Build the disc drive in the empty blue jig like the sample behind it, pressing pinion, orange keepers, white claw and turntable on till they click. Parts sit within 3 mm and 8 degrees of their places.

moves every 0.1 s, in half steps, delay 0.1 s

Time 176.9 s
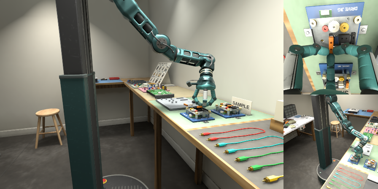C512 R579560451497600496533505594006t500487637i512507638m493504635e525480468

R500504500507492493500t500505497i492497495m502500499
R500502500507492493500i492497495m502500499
R500502500i492497495m502500499
R500506500i492497495m502500499
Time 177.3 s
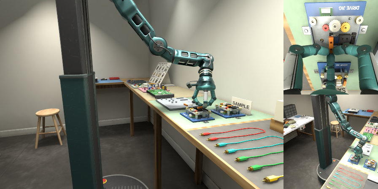C512 R579560451501600500528499596006t500487637i512507638m493504635e521483467

R500508500i492497495m502500499
R500508500i492497495m502500499
R500508502i492497495m502500499
R500508502i492497494m502500498
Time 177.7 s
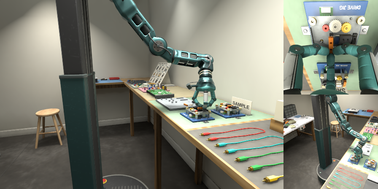C512 R579561451501600500528499596006t500487637i512507637m493504635e521483466

Rt500506496i491497495m503500498
R500506500i491497494
Rt500506495i491497494
Ri491497494
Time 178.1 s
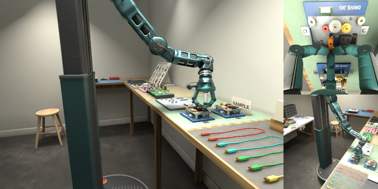C512 R579562451501600501528499596006t500487637i512507637m493504635e521483467

R500504500i491497495
R500494500i491497495
R500486500i491497495
R500488500i491497494
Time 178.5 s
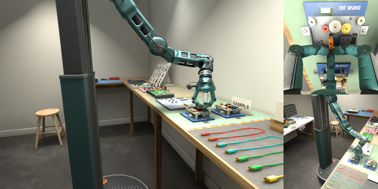C512 R579561451501600501528499596006t500487637i512507637m493504634e521483466

Ri491497494
Ri491497494
Ri491497494
Ri491497494
R500500500501500492500i491497495
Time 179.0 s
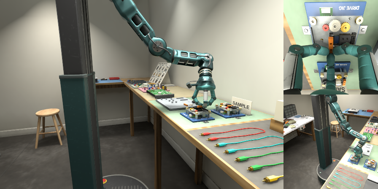C512 R579560451501600500528499596006t500487637i512507637m493504634e520484466

R500500500505500487500i491497495
R498502500505498483500i491497495
R500502500505498485500i491497494
R498502500504500491500i491497494
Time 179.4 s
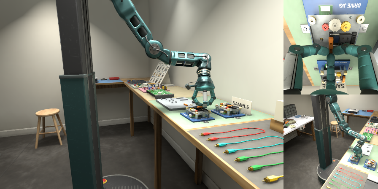C512 R580560451509600503527495596006t500487637i512507637m493504634e515487466

Ri491497494
Ri491497494
Ri491497494
Ri491497495
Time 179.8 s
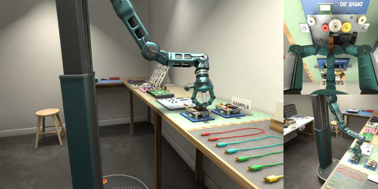C512 R580560451513599505527492596006t500487637i512507637m493504634e512489466

R498500502i491497495
R496500501i491497495
R496502501i491497494
R500504500i491497494
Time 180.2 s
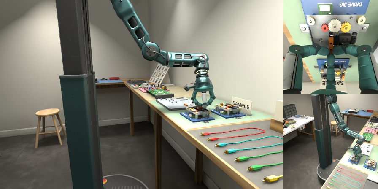C512 R579560451513599504527492596006t500487637i512507638m493504634e512489466

R500508500i491497494
R500508500i491497494m502500499
R500508500i491497494m502500499
R500508500i491497495m502500499
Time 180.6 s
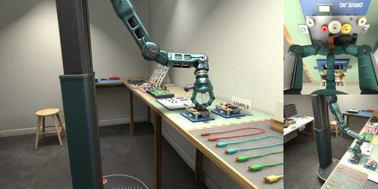C512 R579561451513599504527492596006t500487637i512507637m493504634e512489466

R500510500i491497495m502500499
Ri491497495m502500499
Ri491497495m502500499
Ri491497495m502500499
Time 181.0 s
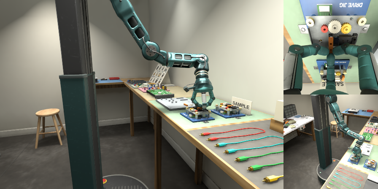C512 R579561451513599505527492596006t500487637i512507637m493504635e512489466

R500506500i491497495m502500499
R498498500i491497495m502500499
R498492500i491497495m502500499
R500490500i491497495m502500499
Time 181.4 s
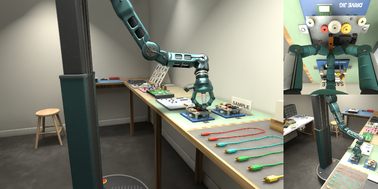C512 R579561451513599505527492596006t500487637i512507637m493504635e512489466

Ri491497495m502500499
R500498500500500498500i491497495m502500499
Ri491497495m502500499
R500500500i491497495m502500499
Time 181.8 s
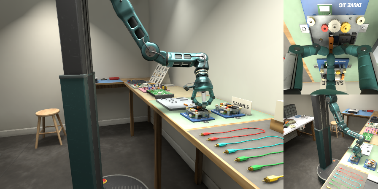C512 R579560451513599505527492596006t500487637i512507637m493504635e511489466

Ri491497494m502500499
R500502500504500501500i491497494m502500499
R500502498510500502500i491497494m502500499
R501502496514498501500i491497494m502500499
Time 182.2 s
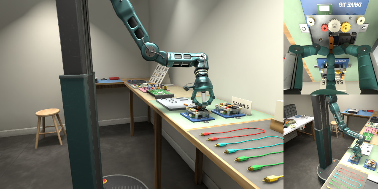C512 R579560451513599506527491596006t500487637i512507638m493504635e511490465

R500500498514498501500i491497494m502500499
Ri491497494m502500499
R500500500i491497494m502500499
Ri491497494m502500499
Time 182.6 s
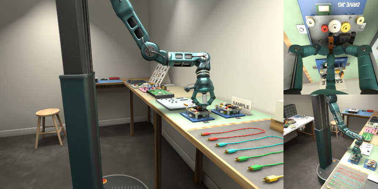C512 R579560451513598514526483595006t500487637i512507638m493504635e512489463

Ri491497494m502500499
Ri491497494m502500499
Ri491497494m502500499
R498502500i491497494m502500499
R498504500i491497494m502500499
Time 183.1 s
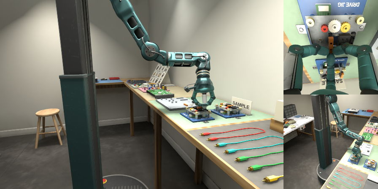C512 R579560451513598514526483595006t500487637i512507638m493504635e511489463

Ri491497494m502500499
R500504500i491497494m502500499
R500504500i491497494m502500499
R500506500i491497494m502500499
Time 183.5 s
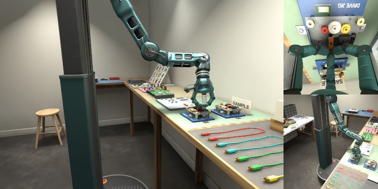C512 R579561451513598514526483595006t500487637i512507638m493504635e511489463

Ri491497494m502500499
Ri491497494m502500499
R500502500i491497494m502501499
Ri491497494m502501499
Rt500506496i491497494m502501499
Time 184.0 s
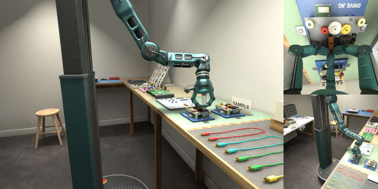C512 R579562451513598514526483595006t500487637i512507637m493504635e512489463

Rt500505497i493498495m502500499
Rt500502499i498499499m501500500
Rt500499500i501500500m499500500
Rt500498500i501501500m499501500
